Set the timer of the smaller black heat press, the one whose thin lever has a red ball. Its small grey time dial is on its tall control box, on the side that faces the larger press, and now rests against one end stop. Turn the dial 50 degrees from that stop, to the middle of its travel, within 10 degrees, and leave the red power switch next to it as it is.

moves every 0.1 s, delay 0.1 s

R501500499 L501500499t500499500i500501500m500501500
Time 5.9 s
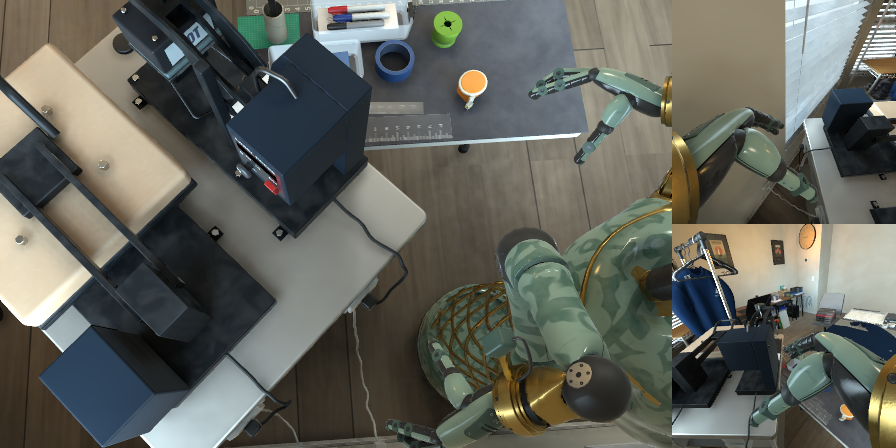C576 R576666326432564464452499588081t513490603i518589604m503590605e651667355 L528667248453576545544476587081t513510603i518411604m503411605e563668284

L497502502500502501500t500491501i500509501m500509500
L492505507499506503500t500489501i500513501m500512500e496507505
L487508513498510505500t500486501i500514501m500512500e492511508
L481511518498514506500t500491500i500506500e492514511
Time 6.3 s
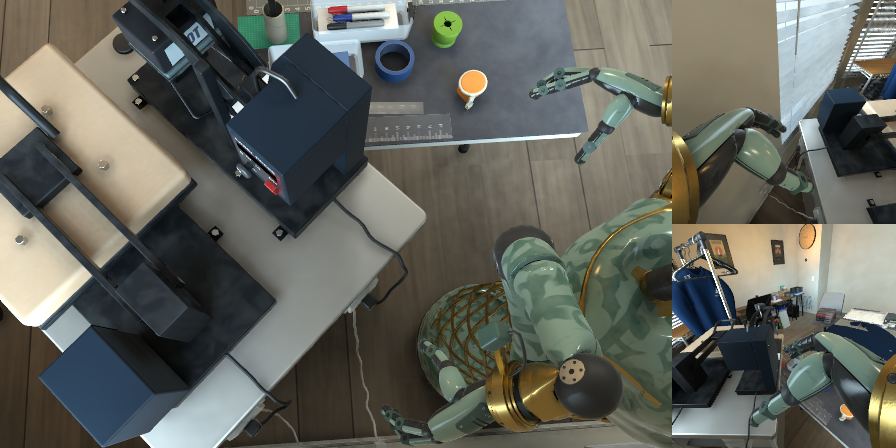C576 R576666327432564464452499588081t513490603i518589604m503590605e651667355 L525669252454575547552480583064t513500605i518424606m503422605e562671286

L479512521498516507500t500488500i500506500e492516511
L479512521497516507500t500497500i500502500m500504500e494517510
L479512521497516507500t500490500i500506500m500504500e493517509
L479512521498516507500t501477496i500515498m500510499e493517509
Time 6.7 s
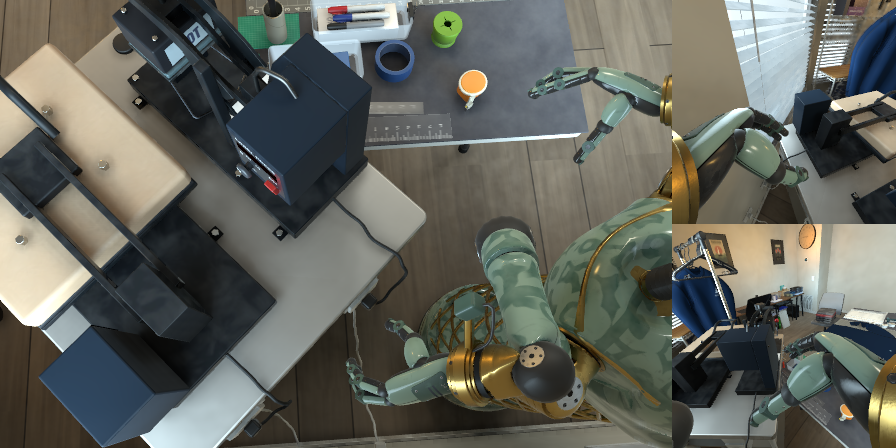C576 R576666327432564464452500588081t513490603i518589604m503590605e651667355 L515674262459573555572489568050t513491605i518429606m503427605e559678291

L479513521498516508500t500497500i500502500m500502500e496516509
R501500498 L479513521497516508500t500508500i500495500e497515508
L479512521497515507500e497514507
L479513522498515507500i500496500e496514505
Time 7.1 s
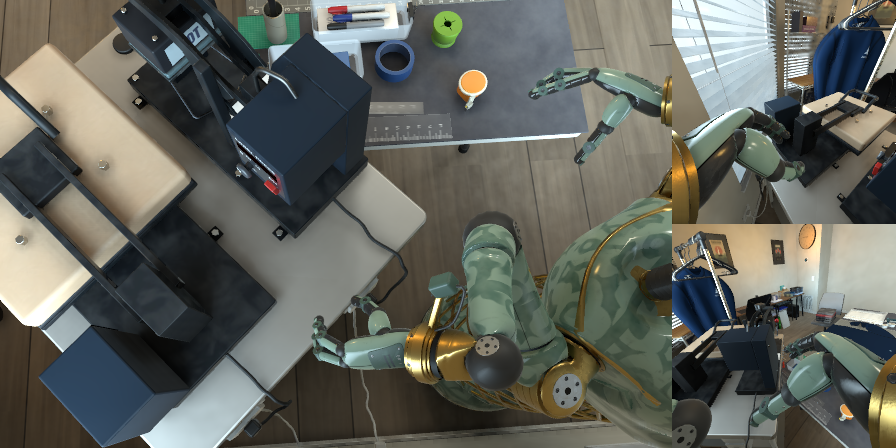C576 R576666326432564464452500588081t513490603i518589604m503590605e651667355 L507679271464571560586500551044t513487604i518431605m503430605e558683293

L479513522498516507500t500504500e495514504
L479513522498516507500
L479513522498516508500
L479513522498516508500
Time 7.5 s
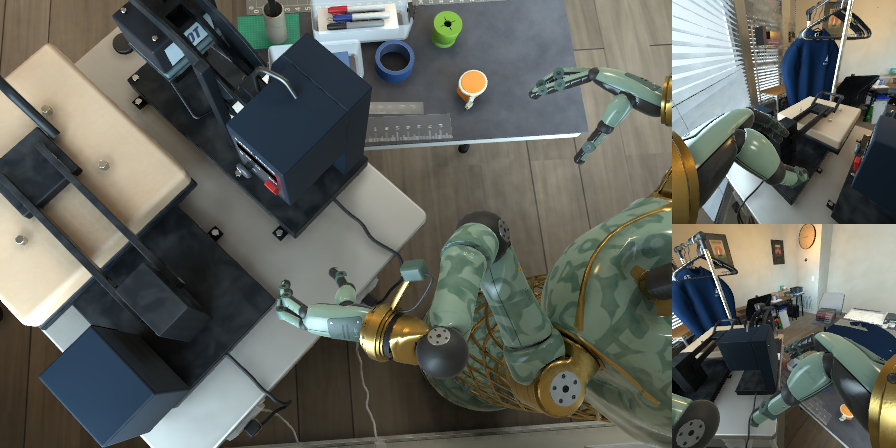C576 R576666327432564464452500588081t513490603i518589604m503590605e651667355 L497685282472570566595510529051t513492604i518429605m503429605e556688295

L479513522497516507500
L479513522497516508500e489511498
L480513522498516508500e487513497
L480514523498515507500e488511496
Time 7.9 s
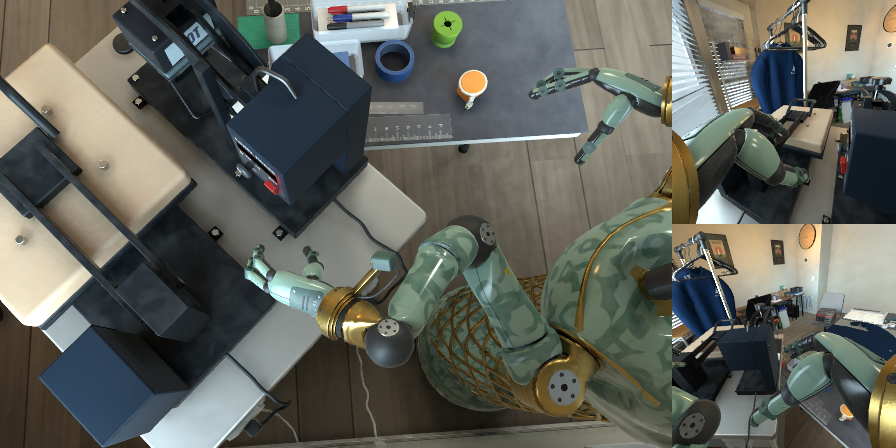C576 R576666326432564464452499588081t513490603i518589604m503590605e651667355 L488691292481570568597522504051t513492605i518429605m503429605e552692295

L480514523498515507500e487510494
L480514523498516508500e485510492
L481514523497516508500
L481515523497516507500
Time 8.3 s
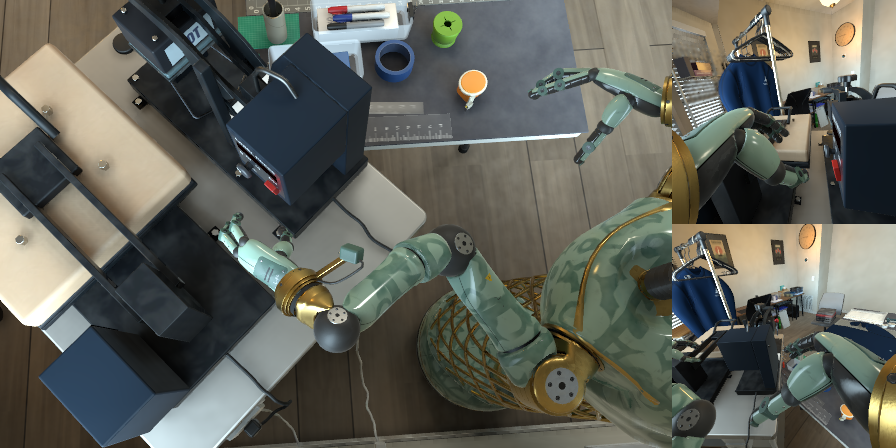C576 R576666326432564464452500588081t513490603i518589604m503590605e651667355 L478698304491572569591533477051t513492605i518429605m503429605e545697291

L482515523498516507500e487499487
L483516524498516508500e486494484
L485513522498514507500e486496482
L489511517498511506500e485499482
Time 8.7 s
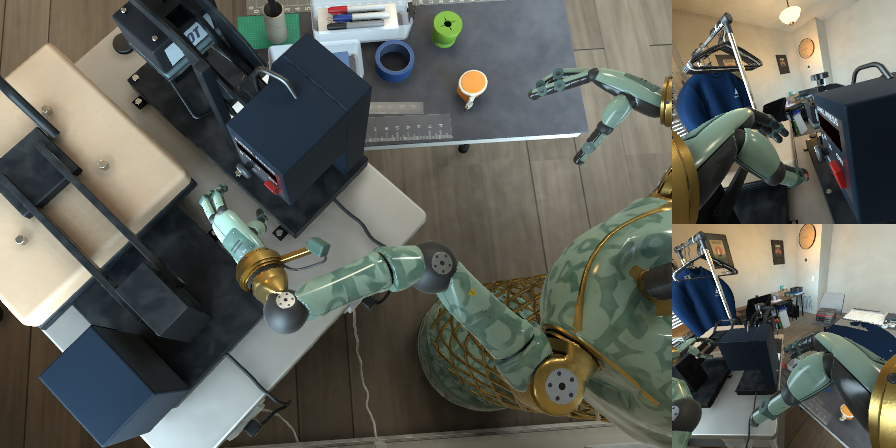C576 R576666326432564464452499588081t513490603i518589604m503590605e651667355 L471704314499574567581540457051t513492605i518429605m503429605e540696286

L494508512499508505500e489500486
L498504507499504503500e493501491
L501501503e495500495
L502500500500500501500
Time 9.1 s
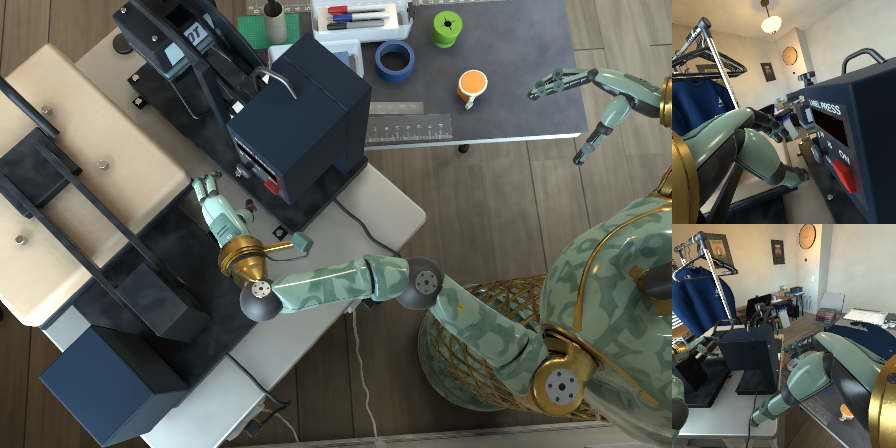C576 R575666326432564464452499588081t513490603i518589604m503590605e651667355 L467708318502575566574543448051t513492605i518429605m503429605e536696281

hold
hold
hold
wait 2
L504499499
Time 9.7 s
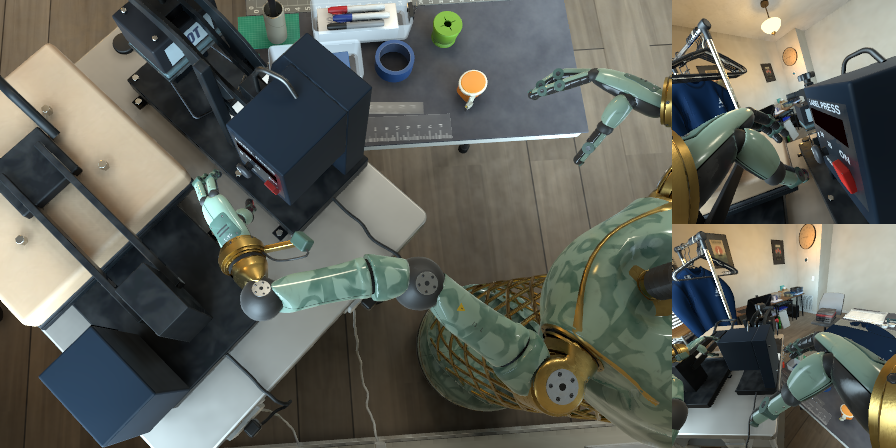C576 R576666326433564464452500588081t513490603i518589604m503590605e651667355 L467708318502575566574544449051t513492605i518429605m503429605e536696281

hold
hold
L503500499
hold
L502501500500501500500t500495500i500504500m500504500
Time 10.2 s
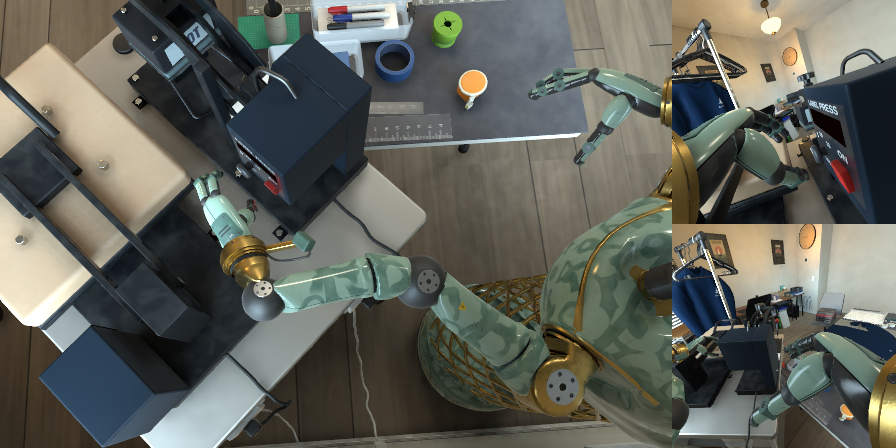C576 R576666326432564464452499588081t513490603i518589604m503590605e651667355 L468707318502575566574544449051t513492605i518429605m503429605e536695281

L503505506500502500500i500505500m500505500
L504509512499503501500t500495500i500505500m500505500e499501499
L505511515499503501500t500496500i500505500m500505500e498499499
L506510515499503501500t500496500i500505500m500505500e499503500
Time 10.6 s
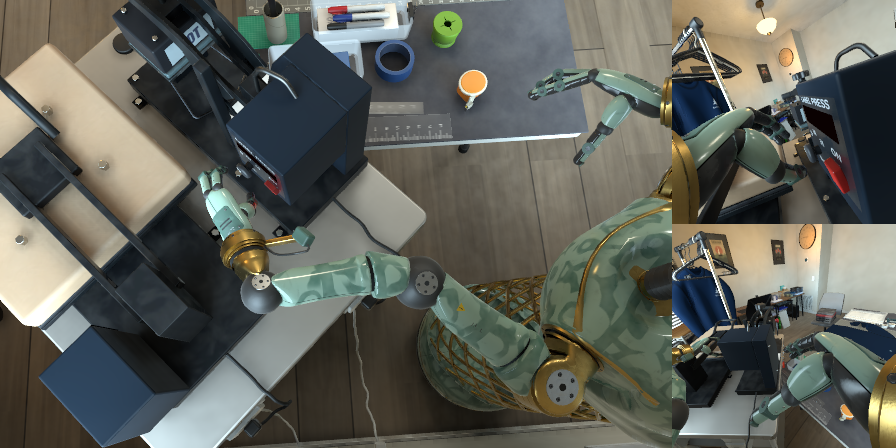C576 R576666326433564464452499588081t513490603i518589604m503590605e651667355 L469710322503576565572544446042t513488605i518434605m503434605e536696281

L506509513499503501500t500496500i500505500m500505500e498504499
L504509510t500496500i500506500m500505500e498505499
L503506506t500496500i500505500m500505500e498503499
L503504503t500496500i500506500m500505500e497500498
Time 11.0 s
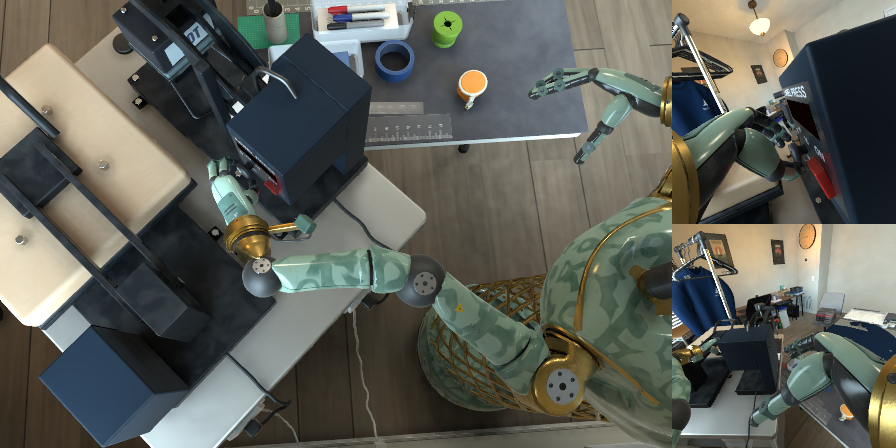C576 R576666326432564464452500588081t513490603i518589604m503590605e651667355 L470715328505576564570544443031t513483605i518440605m504440605e536696282

L503502501t500496500i500506500m500505500e498501498
L503501500t500495500i500506500m500505500
Lt500501500i500501500m500505500
L502501500499501500500m500505500
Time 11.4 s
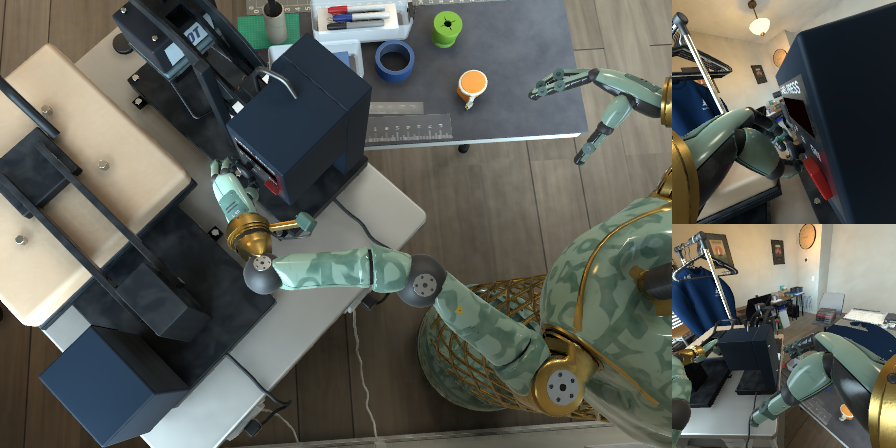C576 R576666326432564464452499588081t513490603i518589604m503590605e651667355 L470715328505576564570544443023t513481605i518444606m504446605e536696282

Lm500505500
Lm500505500
L503500498m500506500
Lm500506500
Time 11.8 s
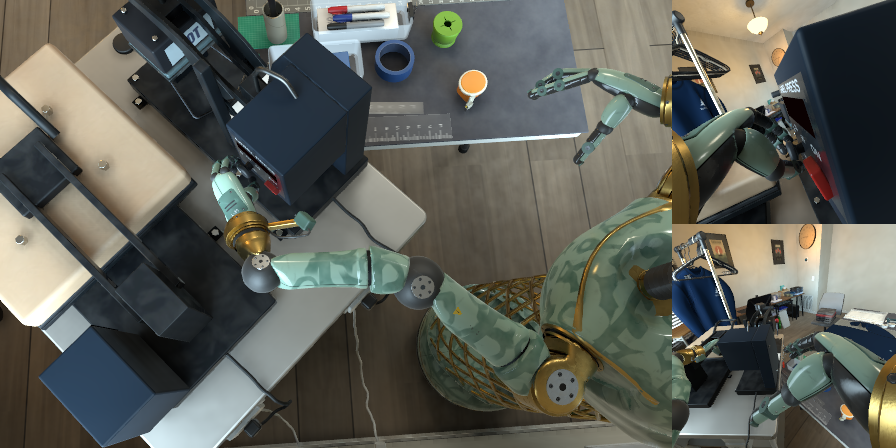C576 R576666326433564464452500588081t513490603i518589604m503590605e651667355 L469716329505577564569543442022t513482605i518444606m503451606e536696281

Lm500506500
Lt500493499i500506499m500502499
L503500499501500501500t501487497i499509497m500502497
L504500499502500503500t501483496i499513496m500503497
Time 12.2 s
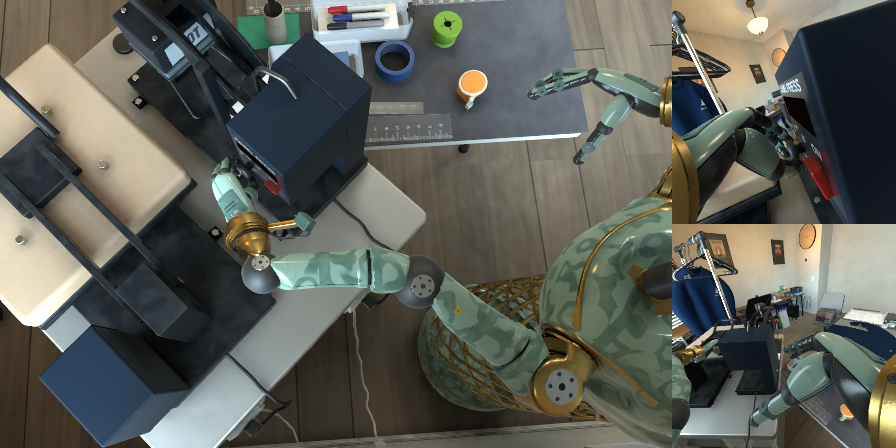C576 R575666326433564464452500588081t513490603i518589604m503590605e651667355 L469715329505577564569543442018t513480604i518444606m503456606e536696281

L504500499504500504500t501489497i499509497m500502498
L504500498506500506500t501490498
L504500498508500509500t502490498
L504500498511500512500i500510497e503500503
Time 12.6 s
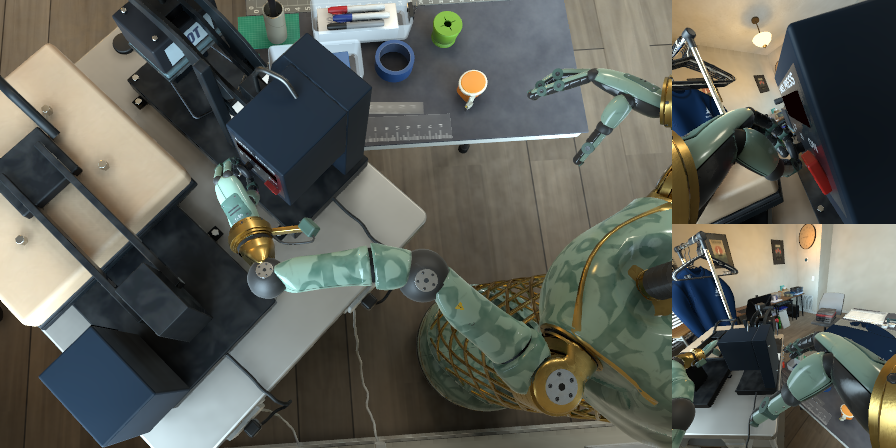C576 R575666326433564464452500588081t513490603i518589604m503590605e651667355 L470716329498571571564555447016t512479604i518445606m503455605e538697284

L504501498512500513500t502489498e500499500
L504501498512500513500t502487497i499511497e498502498
L504501498512500513500t502486496i499512496m501503498e495505496
L504501498512500513500t503485496i499513496m501504498e492507494
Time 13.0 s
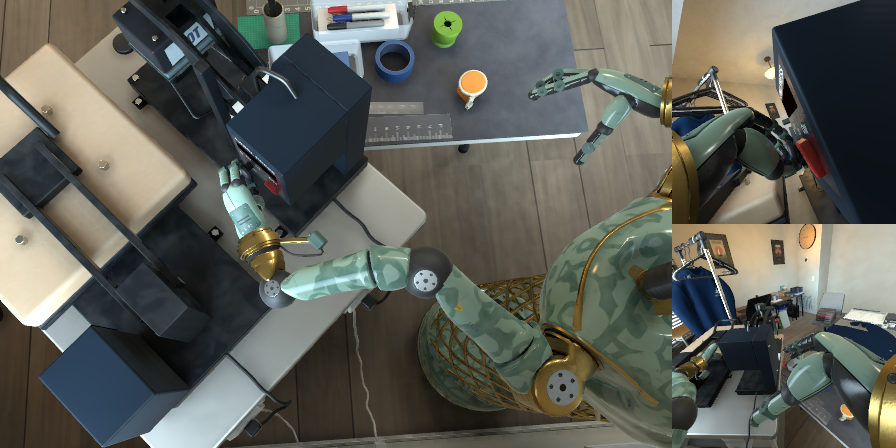C576 R576666326432564464452499588081t513490603i518589604m503590605e651667355 L470716328486556581553574458016t512478604i518445606m503455605e539696285

L504501499512500513500t503484496i499515496m501506498e491508492
L504502499512500513500e488512490
L504502499512500513500e488515489
L503502500512500513500e488517486
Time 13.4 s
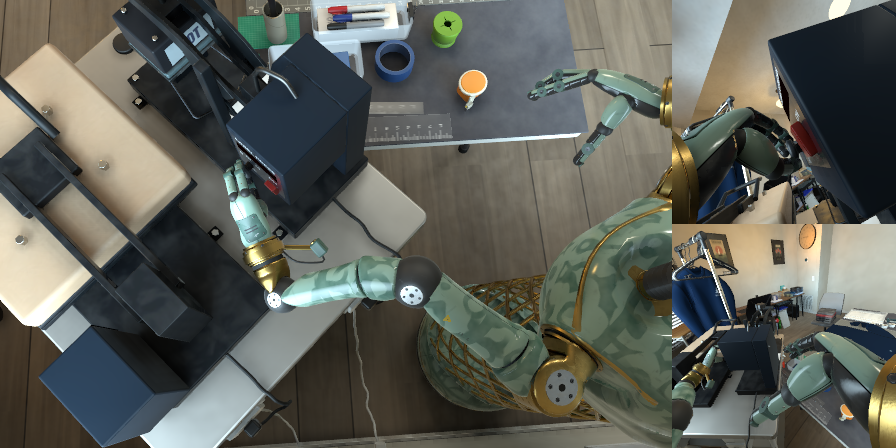C576 R576666326433564464452499588081t513490603i518589604m503590605e651667355 L470716328477536590536589474015t512478604i518445606m504455605e536698282

L503501500510500511500
L503501499507500508500
L503500500504500505500
L503500500
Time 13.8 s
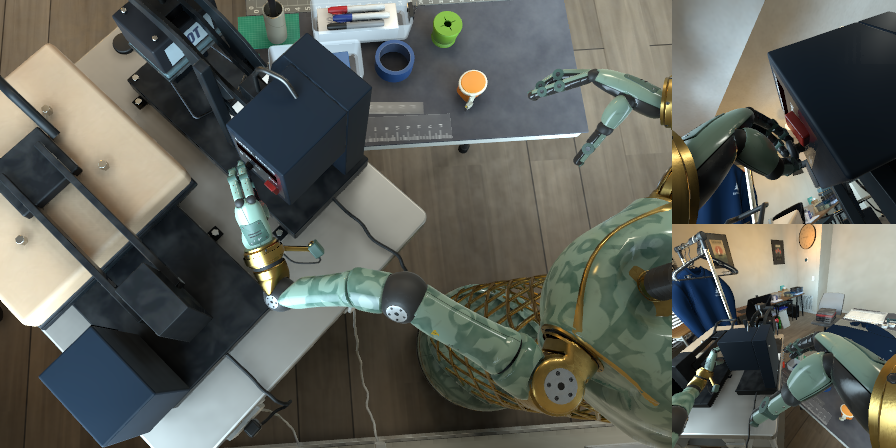C576 R576666326433564464452499588081t513490603i518589604m503590605e651667355 L470716328472520594522597486015t512478604i518445606m504456605e532704277

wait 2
L503500499t502490498i499509498m500503499
L503499498t500498500i500502500m500501500e497501496
L503499497t500501500i500499500m500499500e497499494
L504498495t500503500i500498500m500497500e497498496
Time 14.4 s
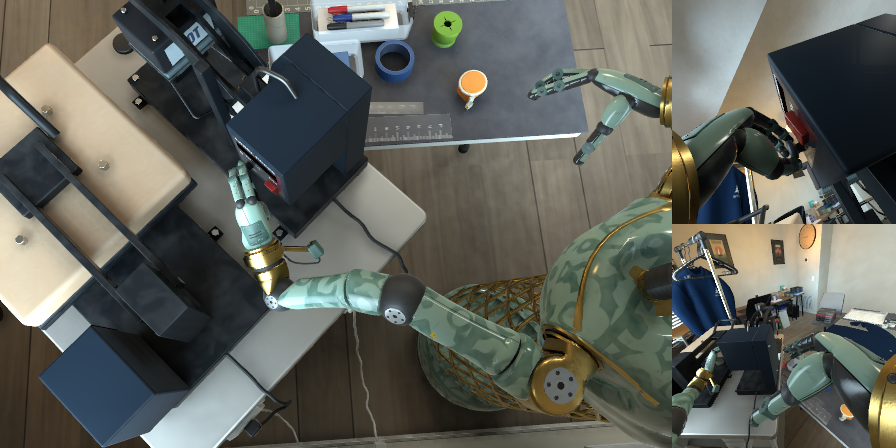C576 R576666326433564464452500588081t513490603i518589604m503590605e651667355 L470716328472519594521597487016t512478604i518444607m504455606e531704276

L504497490500501497500t500504499i500497499m500496499e499492494
L504496485499502493500t500506500i500495499m500491499e499486490
L504493480497502489500t500513500i500489499m500481500e498480488
L503492476496502486500t500519500i499482499m500478500e498477485
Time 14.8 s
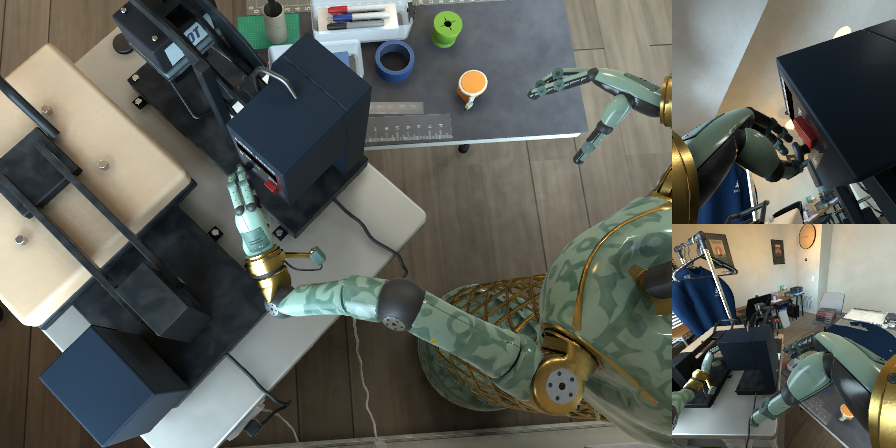C576 R576666326432564464452500588081t513490603i518589604m503590605e651667355 L471715324474521594526595486024t512483604i518441606m504451605e530699273

L502490473496503484500t501523500i499478500m500475501e499476480
L501488472496504483500i499485500m500478500e500478478
L500486472496504482500t500508499i500491499m500484499
L499485473496503483500t500501500
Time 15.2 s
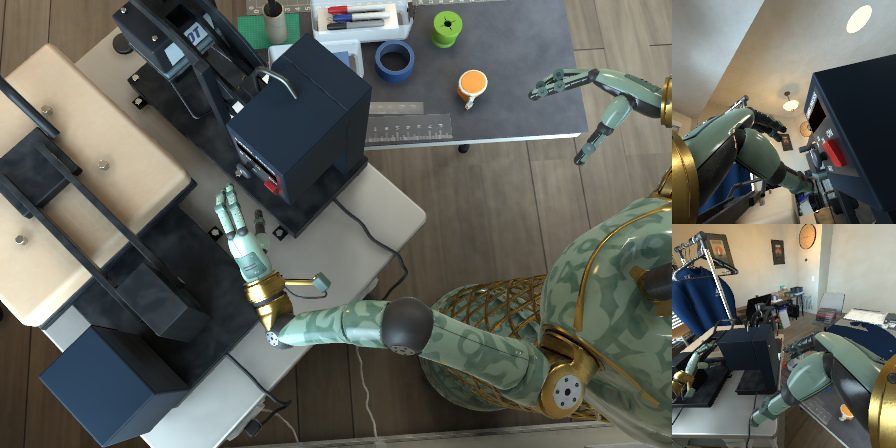C576 R576666326433564464452499588081t513490603i518589604m503590605e651667355 L471711313485532594547586479073t513506604i518417606m503423606e530687265

L498486477496502486500
L499489483497502489500m500499500
L500492489498501492500
L500495494499501495500
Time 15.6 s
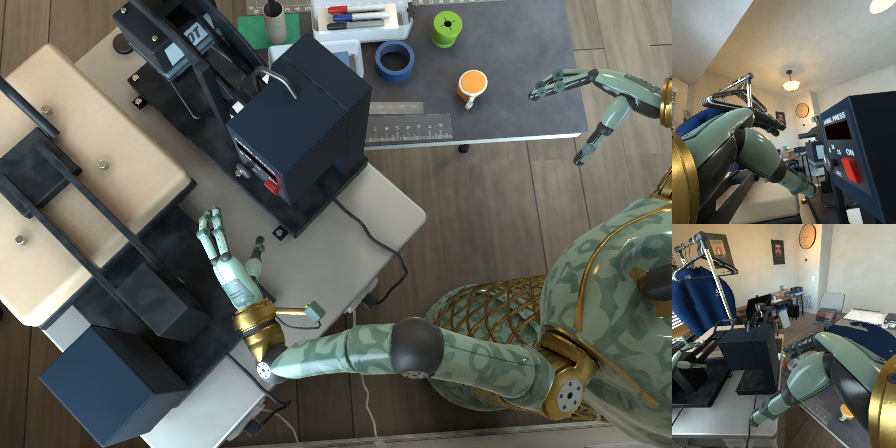C576 R576666326433564464452499588081t513490603i518589604m503590605e651667355 L470706303497539592564572472080t513507604i518415605m503414605e532681259

hold
L502499499
hold
hold
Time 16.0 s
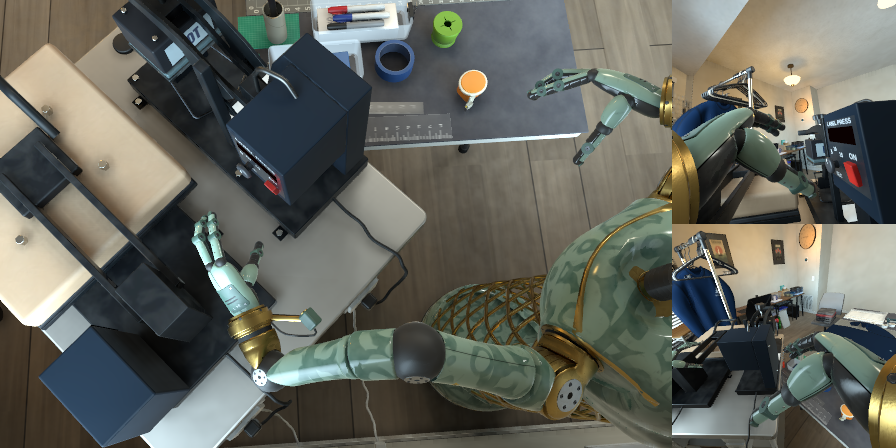C576 R575666326433564464452500588081t513490603i518589604m503590605e651667355 L470705301499540592567568471080t513507604i518415605m503414605e532681258

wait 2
L502499501
hold
L503499501
hold
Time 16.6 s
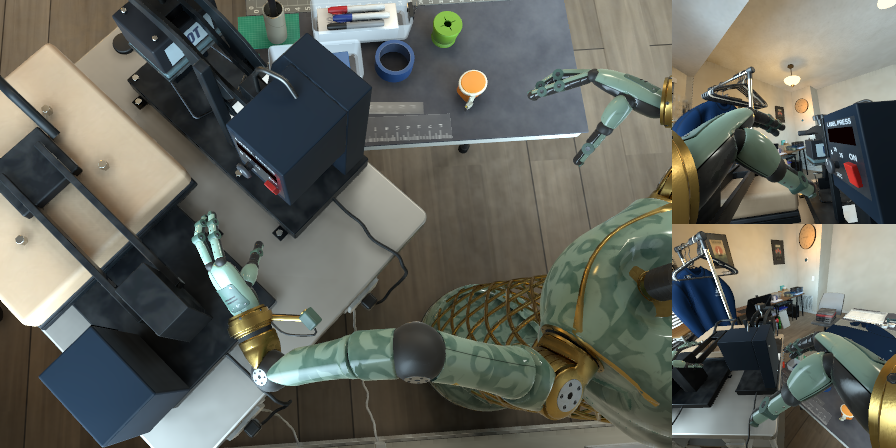C576 R575666326433564464452499588081t513490603i518589604m503590605e651667355 L470705301499540592567568471080t513507604i518415605m503414605e532681258

hold
hold
hold
hold
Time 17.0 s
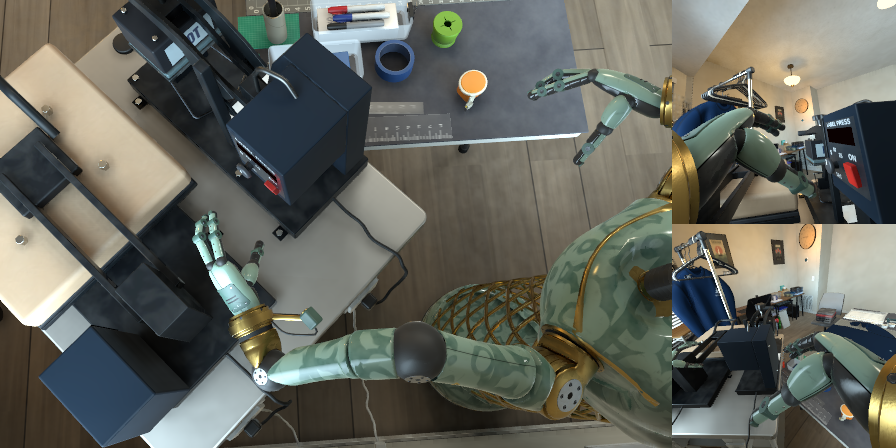C576 R576666326433564464452499588081t513490603i518589604m503590605e651667355 L470704301499540592567568471080t513507604i518415605m503414605e532680258

hold
hold
hold
hold
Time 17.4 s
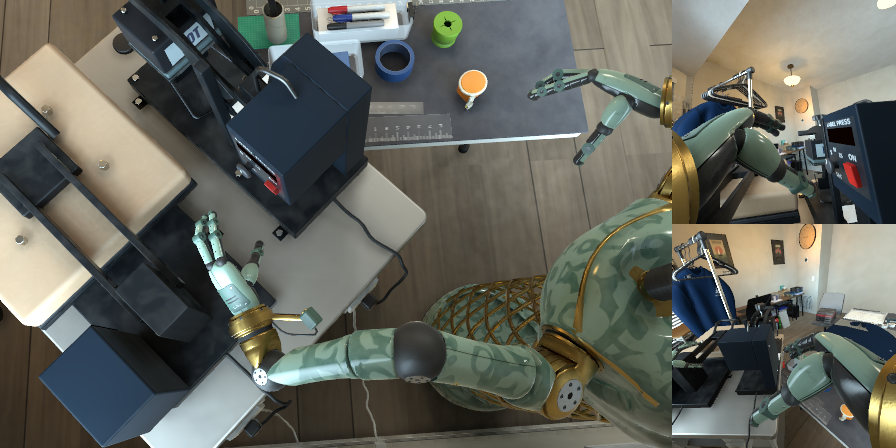C576 R575666326433564464452499588081t513490603i518589604m503590605e651667355 L470704301499540592567568471080t513507604i518415605m503414605e532680258

done
